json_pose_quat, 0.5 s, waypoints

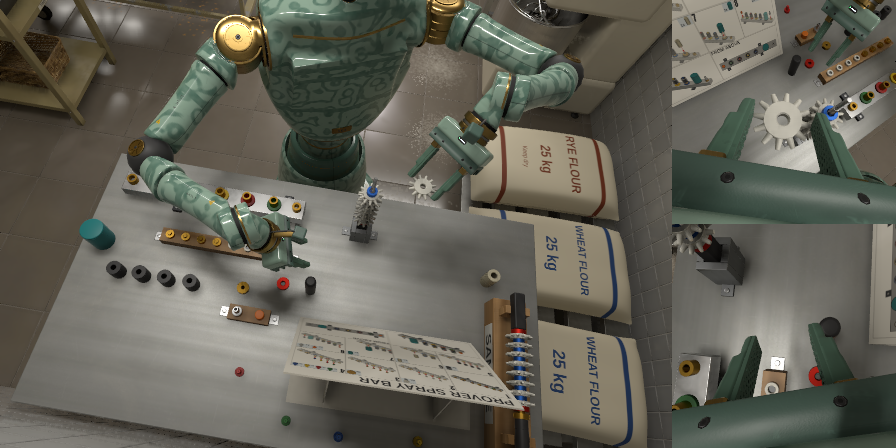R 528 -205 139, 8 55 -83, 99 -14 -1, 46. L 515 48 329, 28 -65 -70, -92 -39 -1, 55. Base. Camera 850 -275 1029, -38 17 -91, 27 96 6
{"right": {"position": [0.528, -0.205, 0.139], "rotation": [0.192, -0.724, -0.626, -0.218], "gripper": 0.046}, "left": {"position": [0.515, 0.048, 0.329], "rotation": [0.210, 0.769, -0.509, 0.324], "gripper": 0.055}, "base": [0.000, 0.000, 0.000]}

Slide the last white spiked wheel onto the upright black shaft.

{"right": {"position": [0.548, -0.260, 0.065], "rotation": [0.248, -0.703, -0.604, -0.281]}, "left": {"position": [0.463, -0.007, 0.336], "rotation": [0.250, 0.702, -0.597, 0.297], "gripper": 0.045}}
